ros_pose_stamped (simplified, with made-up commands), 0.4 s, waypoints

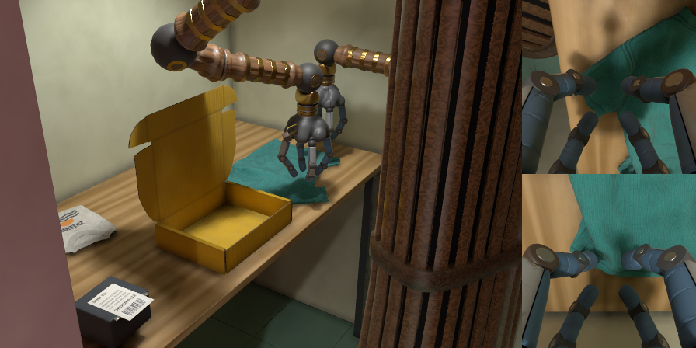R 653 -157 96, 1 0 -100, 96 -29 1, 46, tips 0 -33 179, 33 0 179, 0 32 179, -33 0 179. L 441 41 95, 0 0 -100, 29 96 0, 48, tips 0 34 179, 34 0 179, 0 -34 179, -34 0 179. Base. Camera -875 864 829, 80 -41 -43, -46 -89 -1
right_pose: {position: {x: 0.6528, y: -0.1573, z: 0.0961}, orientation: {x: 0.803, y: 0.595, z: 0.002, w: 0.002}}
right_gripper: {position: 0.0455}
right_thumb: {thumb_x: 0.0000, thumb_y: -0.0328, thumb_z: 0.1790}
right_index: {index_x: 0.0328, index_y: 0.0002, index_z: 0.1790}
right_middle: {middle_x: -0.0003, middle_y: 0.0323, middle_z: 0.1786}
right_ring: {ring_x: -0.0327, ring_y: -0.0002, ring_z: 0.1789}
left_pose: {position: {x: 0.4414, y: 0.0410, z: 0.0952}, orientation: {x: 0.144, y: 0.990, z: 0.000, w: 0.001}}
left_gripper: {position: 0.0484}
left_thumb: {thumb_x: 0.0000, thumb_y: 0.0340, thumb_z: 0.1787}
left_index: {index_x: 0.0338, index_y: -0.0002, index_z: 0.1787}
left_middle: {middle_x: -0.0003, middle_y: -0.0340, middle_z: 0.1788}
left_ring: {ring_x: -0.0337, ring_y: -0.0003, ring_z: 0.1788}
base: {forward: 0.0000, left: 0.0000, turn_left: 0.000}

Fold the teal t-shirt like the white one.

right_pose: {position: {x: 0.6245, y: -0.1821, z: 0.0814}, orientation: {x: 0.804, y: 0.595, z: 0.000, w: 0.002}}
right_gripper: {position: 0.0460}
right_thumb: {thumb_x: 0.0000, thumb_y: -0.0329, thumb_z: 0.1796}
right_index: {index_x: 0.0329, index_y: 0.0002, index_z: 0.1791}
right_middle: {middle_x: -0.0003, middle_y: 0.0325, middle_z: 0.1785}
right_ring: {ring_x: -0.0331, ring_y: -0.0002, ring_z: 0.1791}
left_pose: {position: {x: 0.4219, y: 0.0057, z: 0.0815}, orientation: {x: 0.144, y: 0.990, z: -0.001, w: 0.000}}
left_gripper: {position: 0.0482}
left_thumb: {thumb_x: 0.0000, thumb_y: 0.0347, thumb_z: 0.1797}
left_index: {index_x: 0.0335, index_y: -0.0002, index_z: 0.1786}
left_middle: {middle_x: -0.0004, middle_y: -0.0340, middle_z: 0.1788}
left_ring: {ring_x: -0.0336, ring_y: -0.0003, ring_z: 0.1788}
